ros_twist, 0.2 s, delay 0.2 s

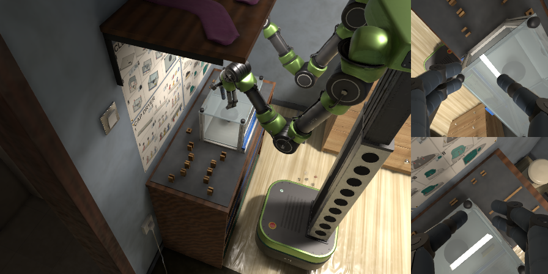R 603 -285 1160, 38 -27 -88, -57 -82 0, 30, tips 0 -24 146, 12 23 147, -12 23 147. L 516 85 1153, 0 0 -100, 71 -70 0, 45, tips 0 31 145, 12 -30 146, -12 -30 146. Base. Camera 233 1062 2105, 24 -60 -76, -93 -36 0

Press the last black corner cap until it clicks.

right_twist: {linear: {x: 0.002, y: 0.000, z: -0.001}, angular: {x: 0.00, y: 0.00, z: 0.00}}
right_gripper: {position: 0.030}
right_thumb: {thumb_x: 0.000, thumb_y: 0.000, thumb_z: 0.000}
right_index: {index_x: 0.000, index_y: 0.000, index_z: 0.000}
right_middle: {middle_x: 0.000, middle_y: 0.000, middle_z: 0.000}
left_twist: {linear: {x: 0.002, y: 0.001, z: -0.001}, angular: {x: 0.00, y: 0.00, z: 0.00}}
left_gripper: {position: 0.045}
left_thumb: {thumb_x: 0.000, thumb_y: 0.000, thumb_z: 0.000}
left_index: {index_x: 0.000, index_y: 0.000, index_z: 0.000}
left_middle: {middle_x: 0.000, middle_y: 0.000, middle_z: 0.000}
cmd_vel: {linear: {x: -0.245, y: 0.000}, angular: {z: 0.01}}
